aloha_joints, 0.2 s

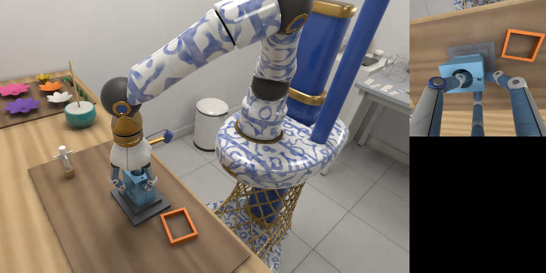R joints -35 41 -51 105 32 56 -80, 491 -39 112, -9 -7 -99, 62 77 -12, 29, tips 0 -24 146, 20 12 146, -17 10 146. Torso joints 493. Base. Camera 706 392 602, -58 -57 -59, -74 66 9
[-0.615, 0.717, -0.890, 1.835, 0.552, 0.971, -1.404, 0.20, 0.000, -0.024, 0.146, 0.020, 0.012, 0.146, -0.017, 0.010, 0.146, 0.493, 0.000, 0.000, 0.000]

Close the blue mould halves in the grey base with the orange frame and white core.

[-0.620, 0.702, -0.900, 1.828, 0.537, 0.989, -1.396, 0.27, 0.000, -0.027, 0.146, 0.023, 0.014, 0.147, -0.023, 0.013, 0.146, 0.493, 0.000, 0.000, 0.000]
